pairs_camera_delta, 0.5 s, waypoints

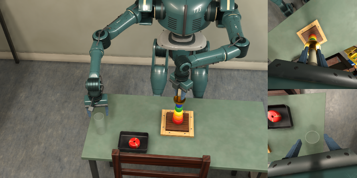R -181 125 1727, 3 69 72, -100 7 -3, 77. L 227 31 1682, 4 70 72, 65 53 -55, 28. Base. Camera 1464, -3 -70 -72

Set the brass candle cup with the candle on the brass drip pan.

R: position x=+0 y=+0 z=+0 | L: position x=+0 y=+0 z=+0 rotation rx=+0.2 ry=+4.5 rz=+4.5 grip=-9 | base forward=+0 left=+0 turn_left=+0.0
